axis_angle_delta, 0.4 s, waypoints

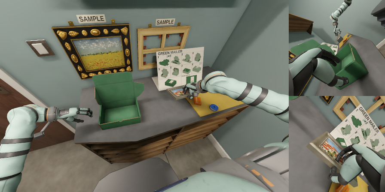R 401 -399 141, -1 0 -100, 100 -7 -1, 9, tips 15 23 91, 17 53 93, 5 38 53. L 436 175 114, 5 -44 -90, -9 89 -44, 44, tips 13 -11 105, 18 -67 105, 4 -68 105. Base. Head -18 44. Camera 107 -26 566, 64 -22 -74, -31 -95 2

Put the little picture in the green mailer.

right position: 1.1 14.5 0.9; rotation: 0.17 0.95 -0.27 5.1; gripper: 0.0; thumb: 0.2 1.0 -0.3; index: 0.1 -1.2 -0.7; middle: 0.0 0.0 0.0
left position: 0.0 0.0 0.0; rotation: -0.99 0.13 0.00 0.1; gripper: 4.4; thumb: 0.0 0.0 0.0; index: 0.0 0.0 0.0; middle: 0.0 0.0 0.0
base: 0.0 0.0 0.0
